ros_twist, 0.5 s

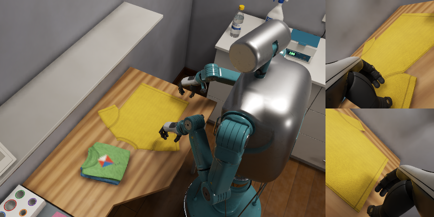R 397 -178 56, -1 -1 -100, 100 1 -1, 33, tips 15 23 124, 21 70 125, 4 71 125. L 339 115 58, -1 0 -100, -100 0 1, 33, tips 15 -23 124, 21 -70 125, 4 -71 126. Base. Camera 12 896 1272, 28 -58 -76, -88 -48 4

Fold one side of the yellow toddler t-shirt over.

right_twist: {linear: {x: 0.005, y: 0.040, z: -0.038}, angular: {x: 0.01, y: 0.00, z: -0.01}}
right_gripper: {position: 0.033}
right_thumb: {thumb_x: 0.000, thumb_y: 0.000, thumb_z: 0.000}
right_index: {index_x: 0.000, index_y: 0.000, index_z: 0.000}
right_middle: {middle_x: 0.000, middle_y: 0.000, middle_z: 0.000}
left_twist: {linear: {x: -0.036, y: 0.006, z: -0.041}, angular: {x: 0.01, y: -0.02, z: 0.00}}
left_gripper: {position: 0.033}
left_thumb: {thumb_x: 0.000, thumb_y: 0.000, thumb_z: 0.000}
left_index: {index_x: 0.000, index_y: 0.000, index_z: 0.000}
left_middle: {middle_x: 0.000, middle_y: 0.000, middle_z: 0.000}
cmd_vel: {linear: {x: 0.000, y: 0.000}, angular: {z: 0.000}}
